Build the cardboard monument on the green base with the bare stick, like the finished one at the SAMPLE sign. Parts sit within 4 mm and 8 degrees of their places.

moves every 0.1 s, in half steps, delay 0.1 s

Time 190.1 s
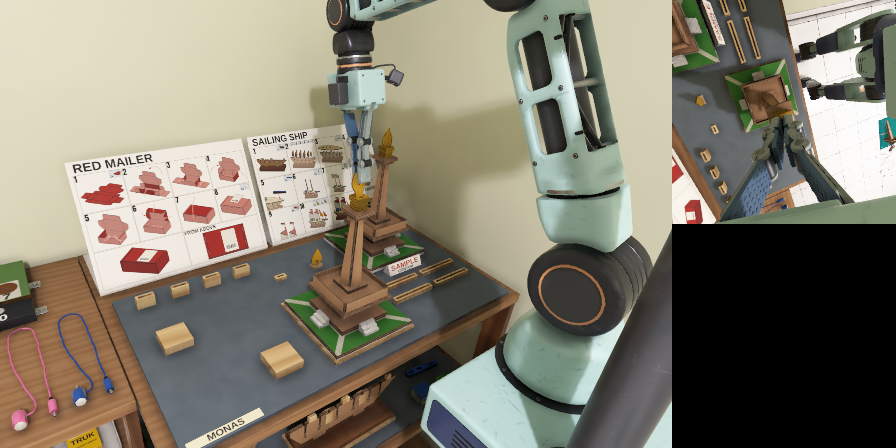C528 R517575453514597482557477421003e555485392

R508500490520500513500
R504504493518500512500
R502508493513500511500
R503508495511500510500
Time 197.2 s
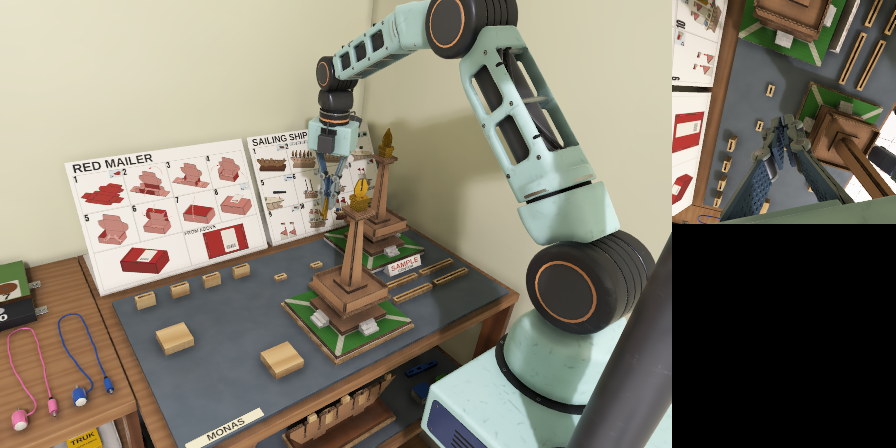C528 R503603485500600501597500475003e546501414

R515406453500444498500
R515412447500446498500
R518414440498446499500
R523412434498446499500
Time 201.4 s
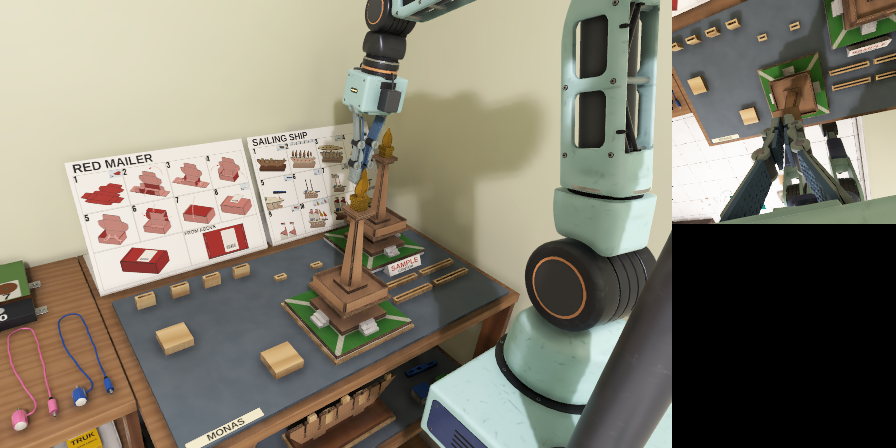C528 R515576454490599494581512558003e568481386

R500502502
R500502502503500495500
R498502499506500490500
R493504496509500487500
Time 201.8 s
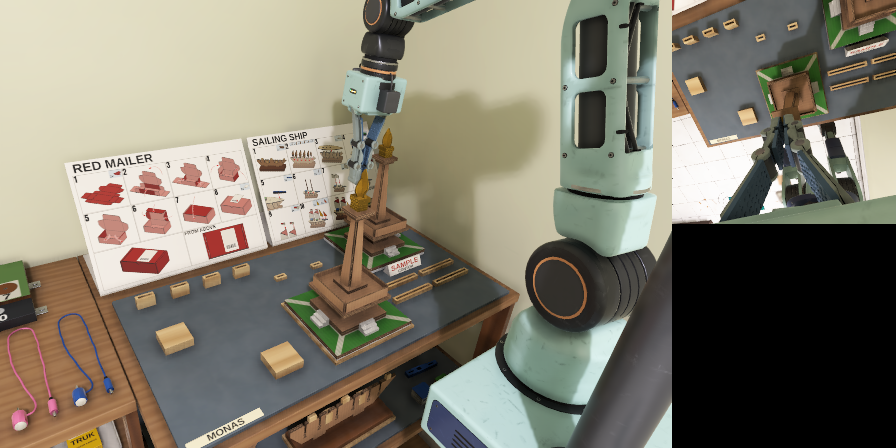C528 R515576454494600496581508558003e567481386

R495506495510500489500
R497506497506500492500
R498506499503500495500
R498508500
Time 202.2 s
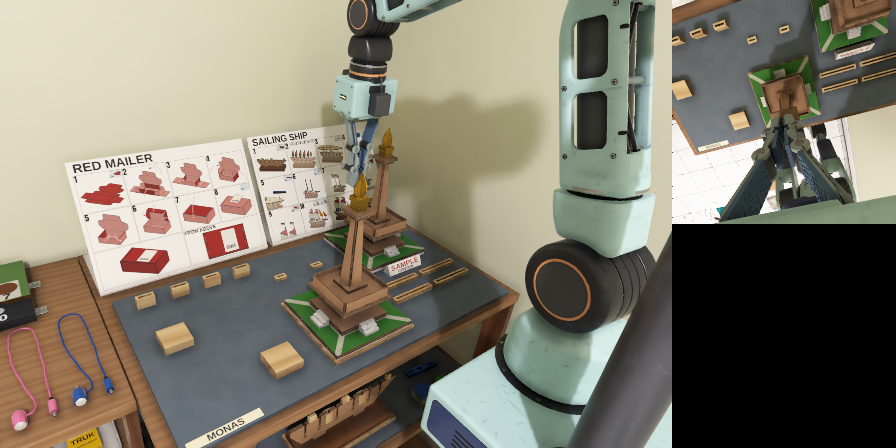C528 R514577453500600501581500558003e566481385

R500508500
hold
hold
hold
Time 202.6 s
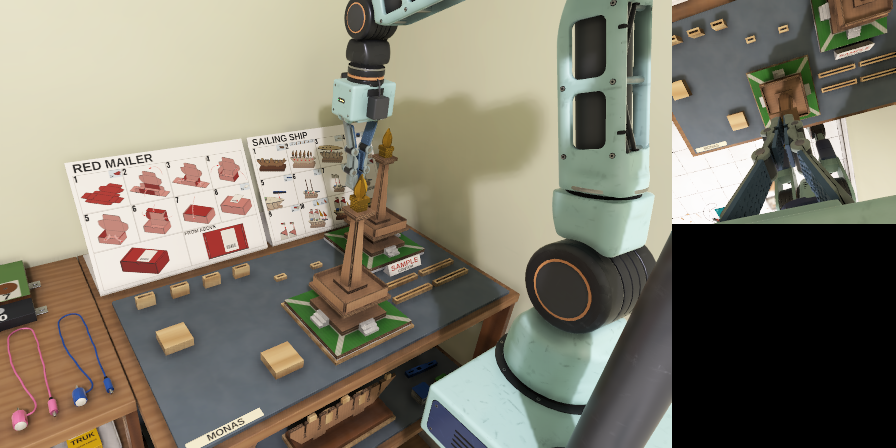C528 R514578453500600501581499558003e566481386

R500500500500500500540
R500500500500500500540
R500500500500500500540
R500500500500500500540
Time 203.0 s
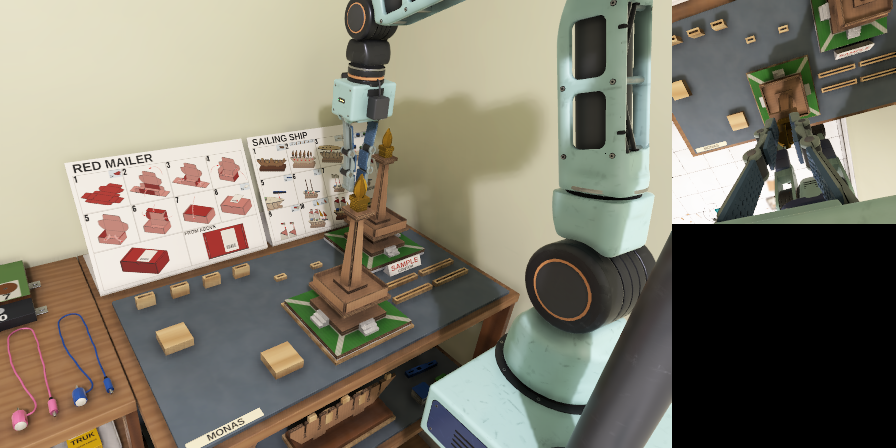C528 R514578453500600501581499558033e566481386

R500500500500500500538
hold
hold
hold
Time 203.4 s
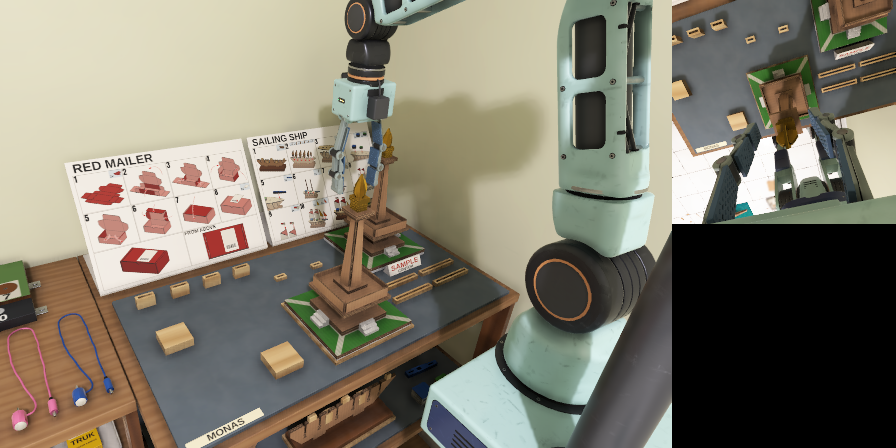C528 R514578453500600501581499558071e566481386

R500498500
R500484500
R500466500
R500444500
R500428500
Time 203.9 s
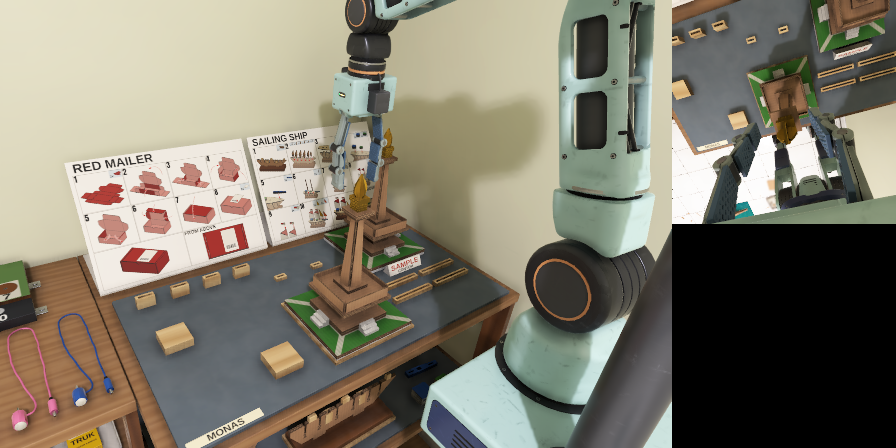C528 R514573453500600501581499558071e567480384

R500420500
R500420500
R500440500
R498466500
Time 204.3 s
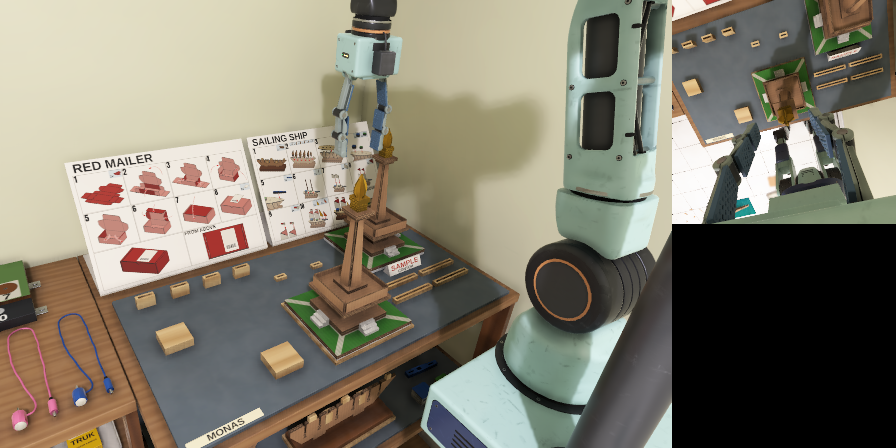C528 R514556453500600501581499558071e568480382

R498486500
hold
hold
hold
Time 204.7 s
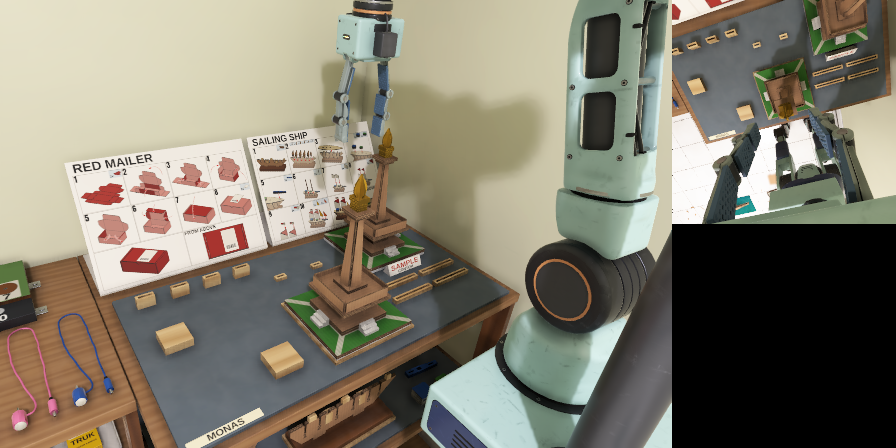C528 R514553453500600501581499558071e568480382

hold
hold
hold
hold
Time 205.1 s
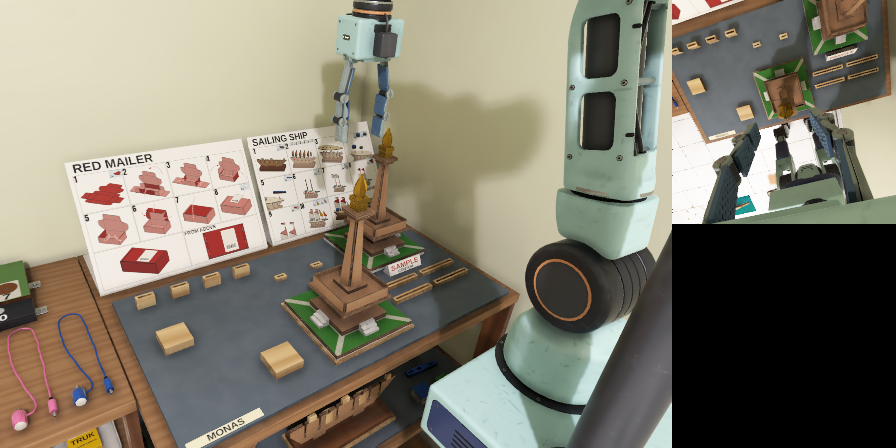C528 R514554453500600501581499558071e568480382

hold
hold
hold
hold
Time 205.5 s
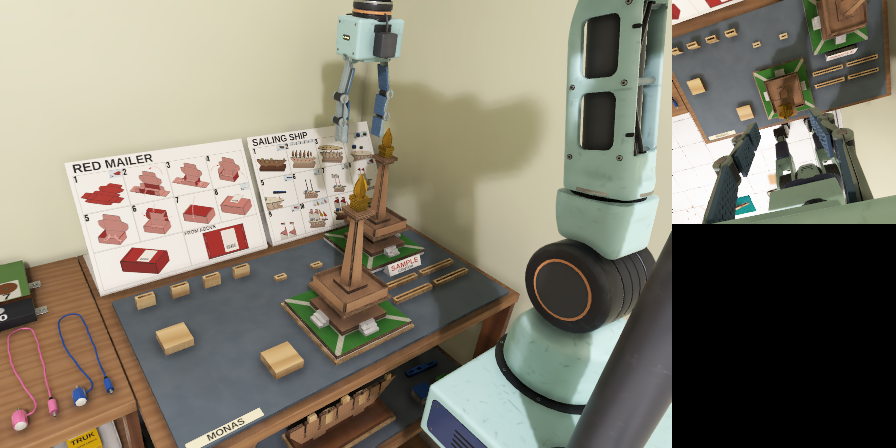C528 R514554453500600501581499558071e568480382

done
